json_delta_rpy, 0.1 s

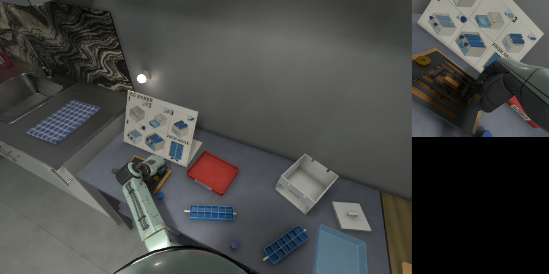R 683 42 50, 8 -6 -99, 76 -64 10, 45, tips 27 21 149, 31 85 150, 8 86 150, -13 48 79. Base. Head -18 47. Camera 107 -23 881, 65 -21 -73, -31 -95 0

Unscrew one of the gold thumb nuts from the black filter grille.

{"arm": {"position": {"x": -7.4, "y": -0.1, "z": -0.2}, "rotation": {"roll": 0.1, "pitch": 0.0, "yaw": -0.3}, "grip": 0.34, "thumb": {"thumb_x": -1.0, "thumb_y": 0.6, "thumb_z": -0.2}}}
